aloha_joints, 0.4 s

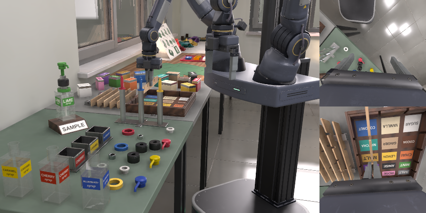R joints 13 30 -7 118 -33 29 -36, 380 -315 106, 1 0 -100, -72 70 -1, 4. L joints -4 16 -2 109 -23 58 15, 409 238 259, 0 0 -100, 0 100 0, 110. Torso joints 530. Base. Camera 1134 1141 495, -46 -84 -29, -87 49 0
[-0.074, 0.276, -0.037, 1.905, -0.404, 1.013, 0.263, 1.00, 0.232, 0.530, -0.124, 2.053, -0.578, 0.507, -0.633, 0.04, 0.530, 0.000, 0.000, 0.000]

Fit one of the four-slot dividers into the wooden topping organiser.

[-0.073, 0.276, -0.037, 1.906, -0.403, 1.012, 0.263, 1.00, 0.149, 0.589, -0.201, 2.150, -0.651, 0.370, -0.505, 0.00, 0.530, 0.000, 0.000, 0.000]
